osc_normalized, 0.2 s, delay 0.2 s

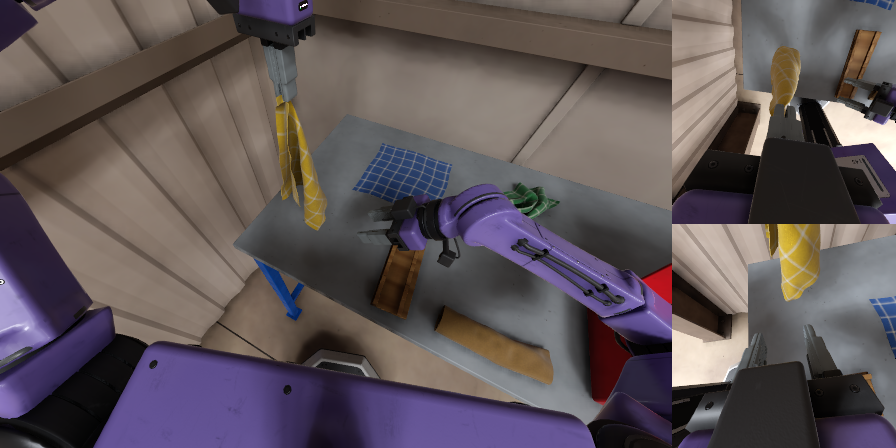R 406 -19 179, 23 73 -64, 95 -30 0, 50. L 494 148 403, 0 0 -100, -36 -93 0, 2. Base. Head 9 56. Camera 120 11 600, 55 8 -83, 15 -99 0

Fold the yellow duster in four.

[0.000, 0.000, 0.000, 0.000, 0.000, 0.000, -0.06, 0.004, -0.009, 0.002, 0.001, -0.002, 0.210, 0.93, 0.000, 0.000, 0.000, 0.000, 0.000]
